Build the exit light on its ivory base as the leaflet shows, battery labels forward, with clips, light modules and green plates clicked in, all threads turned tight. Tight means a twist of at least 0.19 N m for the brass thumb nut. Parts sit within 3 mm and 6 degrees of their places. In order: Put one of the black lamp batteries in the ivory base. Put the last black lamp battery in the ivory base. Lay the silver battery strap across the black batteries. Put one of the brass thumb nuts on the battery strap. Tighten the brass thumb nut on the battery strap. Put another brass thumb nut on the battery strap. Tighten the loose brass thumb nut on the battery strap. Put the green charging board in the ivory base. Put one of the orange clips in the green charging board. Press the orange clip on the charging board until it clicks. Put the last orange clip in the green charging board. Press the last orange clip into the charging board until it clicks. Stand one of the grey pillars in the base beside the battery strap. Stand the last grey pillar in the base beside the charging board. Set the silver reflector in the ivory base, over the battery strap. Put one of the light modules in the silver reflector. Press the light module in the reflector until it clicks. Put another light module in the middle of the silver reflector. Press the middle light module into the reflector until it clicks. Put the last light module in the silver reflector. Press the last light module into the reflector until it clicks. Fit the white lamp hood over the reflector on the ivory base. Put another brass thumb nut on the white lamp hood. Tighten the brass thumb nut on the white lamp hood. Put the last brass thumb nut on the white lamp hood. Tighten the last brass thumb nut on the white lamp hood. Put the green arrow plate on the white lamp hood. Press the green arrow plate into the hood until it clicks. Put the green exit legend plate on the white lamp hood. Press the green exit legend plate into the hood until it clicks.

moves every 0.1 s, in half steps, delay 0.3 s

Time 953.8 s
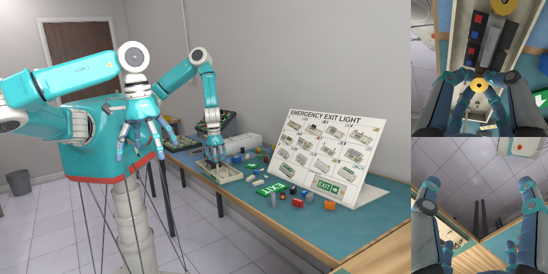C514 R462542412500600500583500556126t500427623i572500623m500572623r428500623e395505389 L504603557499600501514499599020t500516623i516500623m500483622r484500623e497488593

Li479502489r521502489
Lt500493497i489501495m500509496r511501495
L497500499497496499500t500501500i499500500m500500501r501500500e495494485
Lt500502500i501500500m500498500r499500500e493490481
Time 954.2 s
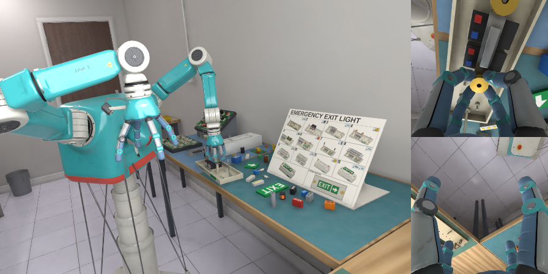C514 R462542412500600500583500556126t500427623i572500623m500572623r428500623e395505389 L504604557500600501514499599019t500516623i516500623m500483622r484500623e497487593

L498498501498502501500t500502500i503500500m500497500r498500500
L498494501t500503499i504500499m500496499r497500499
L498488501t500504499i506500499m500495500r495500499
L497482499t500504500i504500500m500497501
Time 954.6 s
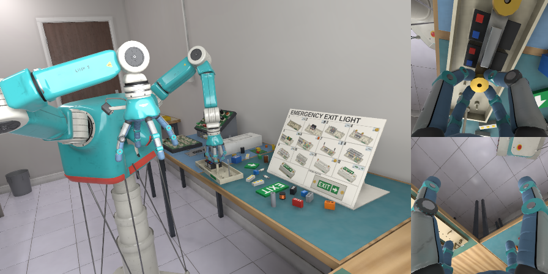C514 R462542412500600500583500556126t500427623i572500623m500572623r428500623e395505389 L504603557500600500512500599023t500518623i518500624m500482623r482500624e496486591

L497480499m500499501r497500500
L498484501
hold
L500496500
